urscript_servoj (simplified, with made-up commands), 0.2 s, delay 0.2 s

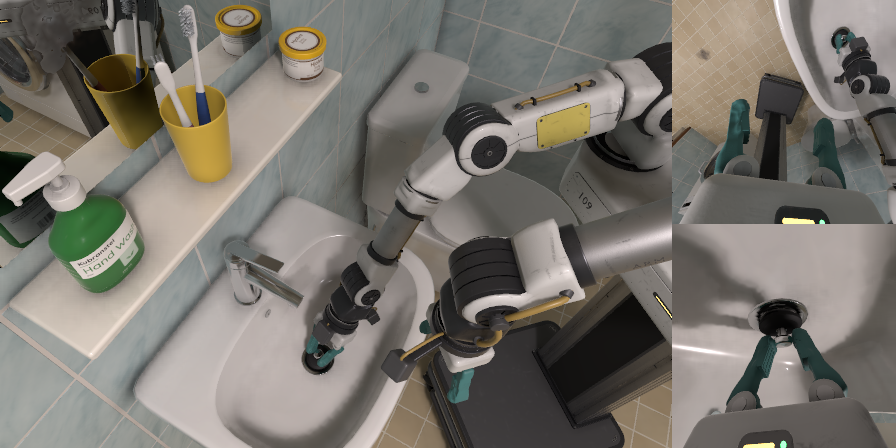R joints 8 96 20 58 -19 0 -21, 600 -105 755, 48 22 -85, -42 91 0, 18. L joints -14 29 1 96 -1 55 15, 487 68 1102, 0 0 -100, 0 -100 0, 72. Torso joints 781. Camera 684 226 1665, -18 -56 -81, -96 28 3
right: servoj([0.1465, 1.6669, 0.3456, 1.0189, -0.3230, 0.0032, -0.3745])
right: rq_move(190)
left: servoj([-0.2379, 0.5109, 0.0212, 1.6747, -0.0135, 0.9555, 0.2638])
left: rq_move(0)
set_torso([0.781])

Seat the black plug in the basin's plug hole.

right: servoj([0.1511, 1.7484, 0.3798, 0.9180, -0.3455, 0.0288, -0.3991])
right: rq_move(254)
left: servoj([-0.2366, 0.5235, 0.0211, 1.6586, -0.0130, 0.9620, 0.2620])
